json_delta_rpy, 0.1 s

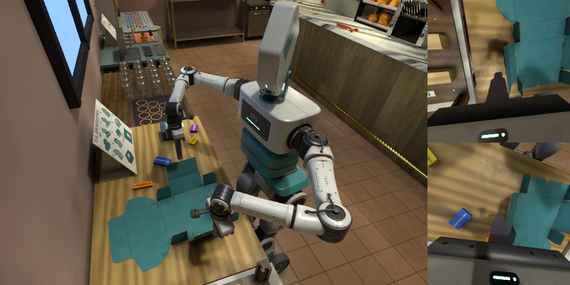R 419 -206 149, 1 14 -99, 5 99 14, 0. L 443 253 149, -1 -14 -99, -5 -99 14, 0. Base. Camera 681 703 1008, -34 -69 -64, -90 44 0

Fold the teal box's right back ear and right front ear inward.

{"right": {"position": {"x": 2.1, "y": -0.3, "z": 1.9}, "rotation": {"roll": -0.1, "pitch": 0.2, "yaw": -1.2}}, "left": {"position": {"x": -1.5, "y": -0.5, "z": 3.4}, "rotation": {"roll": 0.3, "pitch": 0.0, "yaw": 0.0}}}
